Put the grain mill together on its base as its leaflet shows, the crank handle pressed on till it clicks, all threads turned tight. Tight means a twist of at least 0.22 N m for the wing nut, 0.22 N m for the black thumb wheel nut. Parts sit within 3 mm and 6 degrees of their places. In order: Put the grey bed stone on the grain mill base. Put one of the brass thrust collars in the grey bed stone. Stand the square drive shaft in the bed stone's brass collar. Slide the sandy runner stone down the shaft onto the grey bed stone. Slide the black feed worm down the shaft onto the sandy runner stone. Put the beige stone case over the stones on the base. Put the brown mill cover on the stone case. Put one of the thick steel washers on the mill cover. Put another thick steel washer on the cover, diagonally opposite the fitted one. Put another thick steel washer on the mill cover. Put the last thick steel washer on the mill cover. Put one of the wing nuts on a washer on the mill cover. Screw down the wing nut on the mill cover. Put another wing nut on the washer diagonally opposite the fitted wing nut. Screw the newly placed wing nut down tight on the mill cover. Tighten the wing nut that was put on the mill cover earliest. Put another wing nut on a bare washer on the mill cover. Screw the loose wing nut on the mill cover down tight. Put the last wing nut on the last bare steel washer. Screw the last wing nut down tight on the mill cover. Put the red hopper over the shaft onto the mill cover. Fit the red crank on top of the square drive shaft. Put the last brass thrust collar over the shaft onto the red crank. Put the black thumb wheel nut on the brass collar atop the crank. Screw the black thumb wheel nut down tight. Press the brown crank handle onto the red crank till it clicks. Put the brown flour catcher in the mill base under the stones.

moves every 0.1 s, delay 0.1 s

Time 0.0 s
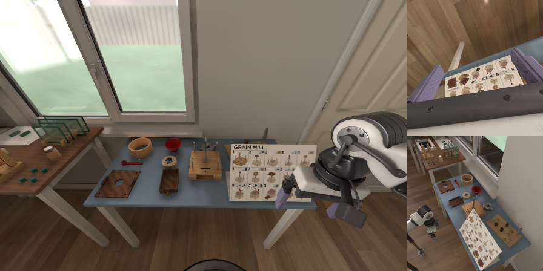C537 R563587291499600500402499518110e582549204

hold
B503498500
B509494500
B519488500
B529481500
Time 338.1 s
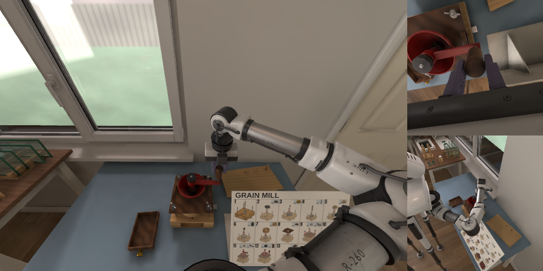C537 R515609336500600500600500499030e585555278

R500505500e501506502
R500505500
R500506500
R500506500
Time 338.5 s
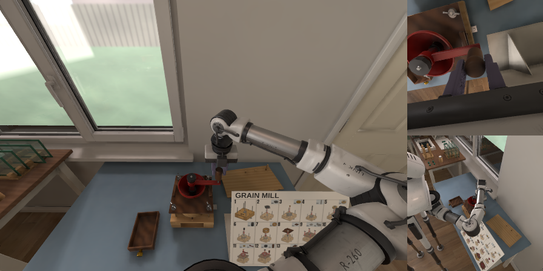C537 R515611336500600499600500499030e585557278

R500506500
R500506500
R500506500
R500505500
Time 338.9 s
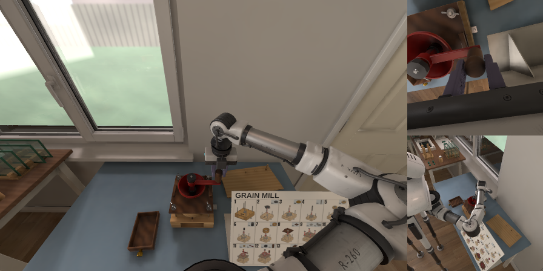C537 R515614336500600499600500499030e585558279

R500504500
hold
hold
hold
R500502500
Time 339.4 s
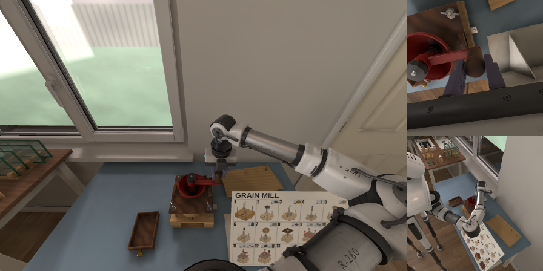C537 R515615336500600499600500499030e585559279

R500504500
R500505500
R500506500
R500506500
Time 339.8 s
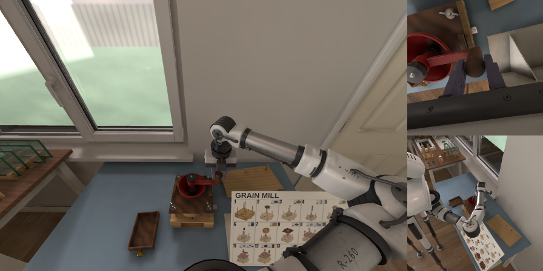C537 R515617336500600499600500499030e585559279

R500507500
R500509500
R500512500
R500513500
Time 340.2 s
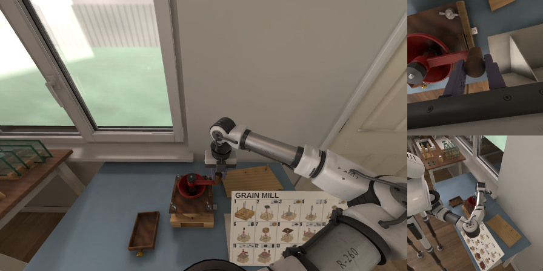C537 R515617337500600500600500499031e585560279

R500515500
R500515500
hold
hold
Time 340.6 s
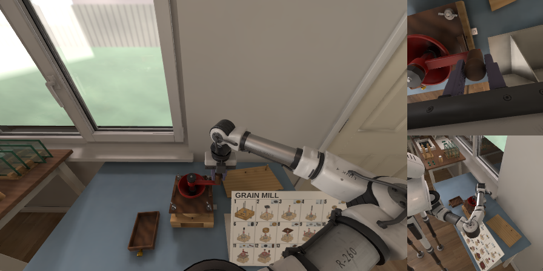C537 R515619337500600500600500499031e586561279

hold
R500506500
R500503500
R500501500
R500498500
hold
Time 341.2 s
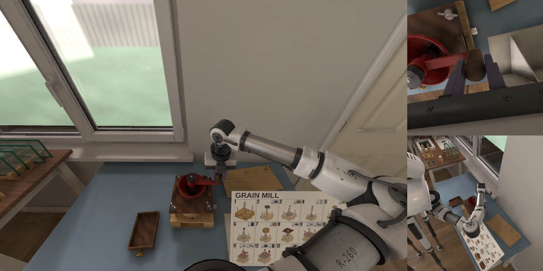C537 R515619336500600499600500499030e585560279

hold
R500498500500500500513
hold
hold
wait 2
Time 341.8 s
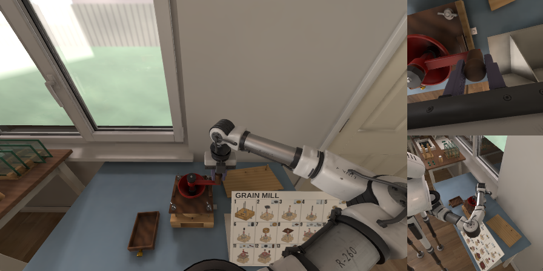C537 R515619336500600499600500499042e585560279

hold
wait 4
R500501499
hold
hold
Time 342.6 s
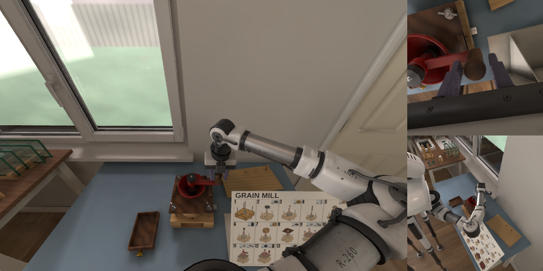C537 R515619336500600499600500499043e585560279

hold
R500492500
R500484500
R500474500
R500469500
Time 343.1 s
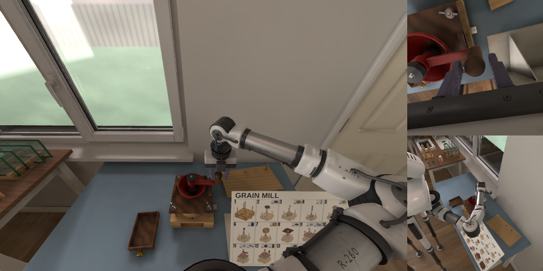C537 R515614336500600499600500499043e585557278

R500472500
R500481500
R500490500
hold
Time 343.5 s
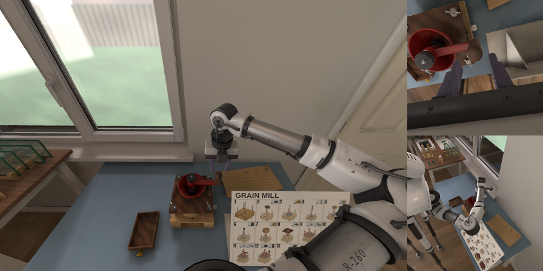C537 R515604336500600500600500499043e584553278

hold
hold
B497501500
B490504500
R500500500 B479508500
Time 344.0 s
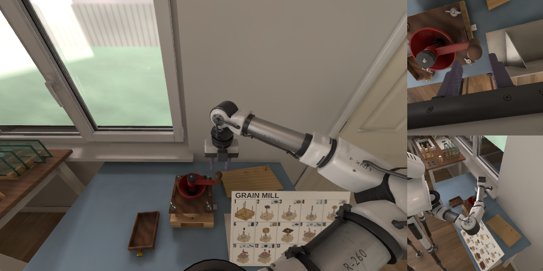C537 R515604336500600499600500499043e583553277

B468513500
B457517500
B449520500
B443522500
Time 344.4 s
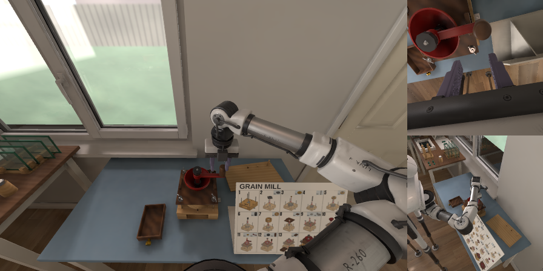C537 R515604336500600499600500499043e582553275

B439524500
B437525500
B438525500
B441523500
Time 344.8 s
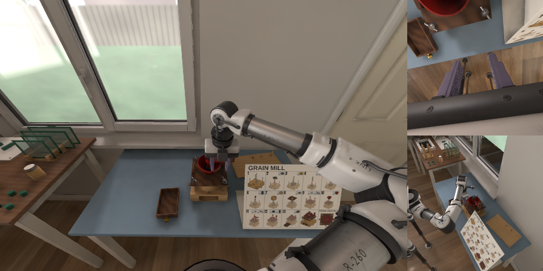C537 R515604336500600499600500499043e582553275

B445521501
B452519501
B460516500
B470512500
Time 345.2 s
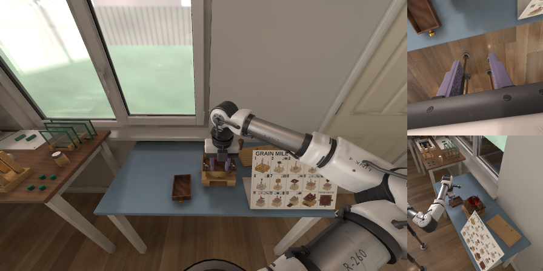C537 R515604336500600500600500499043e583553276

B481507500
hold
hold
hold
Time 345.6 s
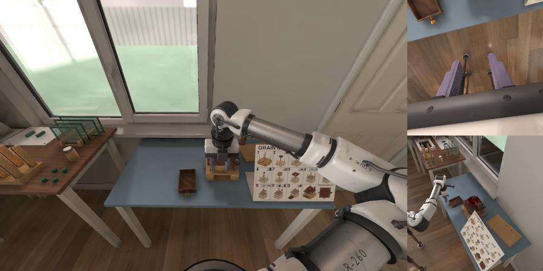C537 R515604336500600500600500499043e584553278

R500500500
hold
hold
hold
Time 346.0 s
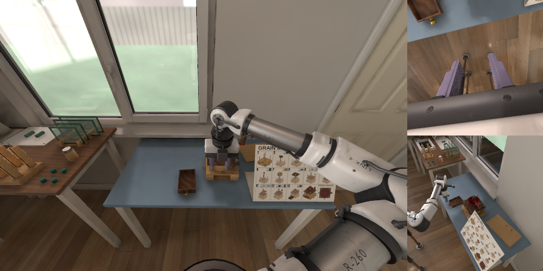C537 R515604336500600499600500499043e584553278

R496507501502500500495
R490516502504499500500
R483527505506499500500
R478535507508499500500
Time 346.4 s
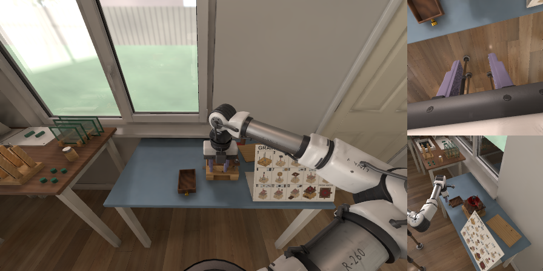C537 R513608337500600503600500500042e584555280

R474540507509498500500
R473541506510498500500
R473541507511498501500
R473541507511499501500
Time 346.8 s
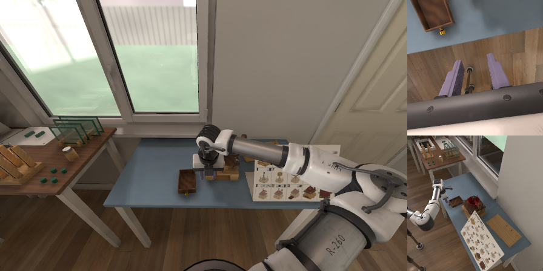C537 R502625339500599516600499502038e581561288

R473541507510499501500e488524524
R473541507510498501500e487527524
R473541507510498501500e485528524
R474541507510498501500e483530523
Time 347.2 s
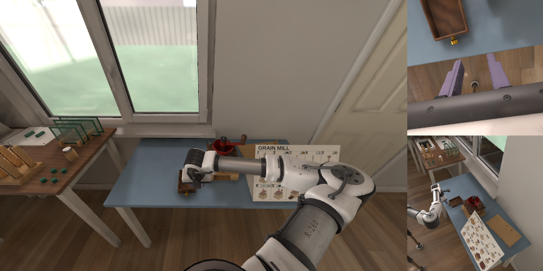C537 R491643342498596529600500505038e576572298

R475539507510499500500
R477536506509499500500
R482527505507499501500
R488519503505499501500
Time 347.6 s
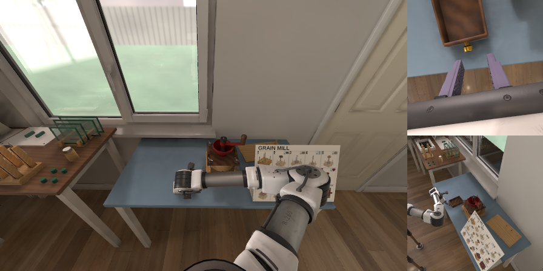C537 R481659344497591541600500507038e569583306

R494509501
hold
R500500500
hold
R500501501
R500506503
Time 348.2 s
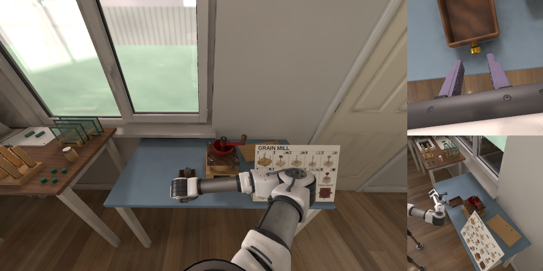C537 R478662345496590544600501508038e567586307

R500512506
R500520510
R500524513
R500523512
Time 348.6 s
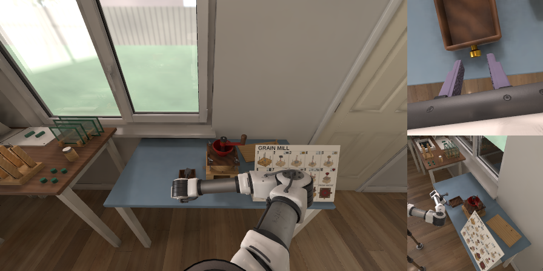C537 R479668348496590544600501508038e566590307

R499518509
R500513506
R500509504
R500505503
